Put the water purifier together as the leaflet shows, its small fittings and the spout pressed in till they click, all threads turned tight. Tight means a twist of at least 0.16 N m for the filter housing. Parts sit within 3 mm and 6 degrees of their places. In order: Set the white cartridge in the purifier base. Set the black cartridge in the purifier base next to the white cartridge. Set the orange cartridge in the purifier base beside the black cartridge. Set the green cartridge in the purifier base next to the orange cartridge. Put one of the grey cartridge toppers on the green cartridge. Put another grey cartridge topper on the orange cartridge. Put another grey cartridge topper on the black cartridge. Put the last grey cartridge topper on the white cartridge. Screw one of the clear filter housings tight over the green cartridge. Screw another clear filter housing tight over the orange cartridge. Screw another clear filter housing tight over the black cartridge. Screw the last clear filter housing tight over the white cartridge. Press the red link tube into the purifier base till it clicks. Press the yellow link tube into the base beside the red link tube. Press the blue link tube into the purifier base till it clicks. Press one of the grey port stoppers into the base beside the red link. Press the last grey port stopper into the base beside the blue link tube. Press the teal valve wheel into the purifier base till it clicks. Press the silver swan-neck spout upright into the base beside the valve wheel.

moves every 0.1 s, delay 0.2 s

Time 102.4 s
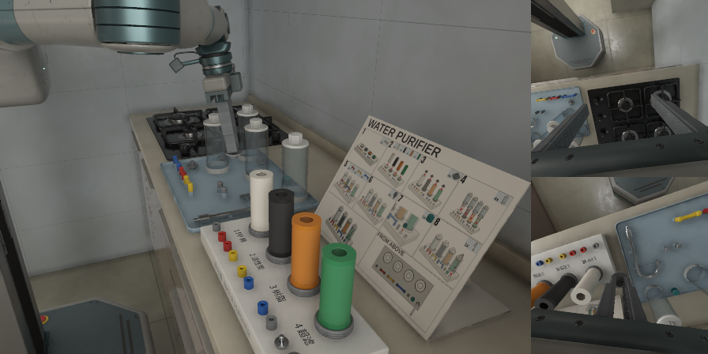C524 R481578471514599500506499600014e454502389 L378521635500600500461500592128e309488670

R531486433499503499500
R532488432499503499500
R532490432499503500500
R532490432499503500500
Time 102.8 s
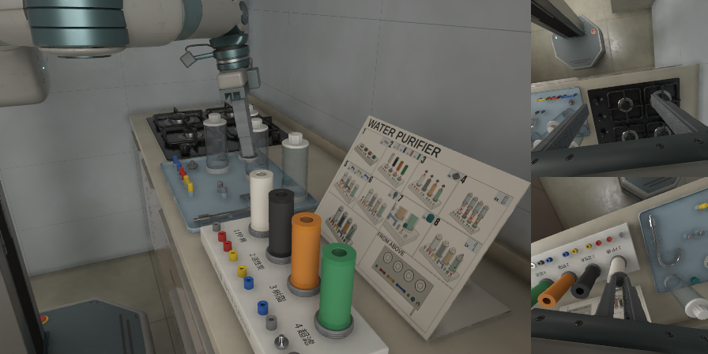C524 R491573450514599499509500600014e442502376 L378521635500600500461500592128e309488670

R532491432
R532490432500503499500
R531491432
R531490432500503499500
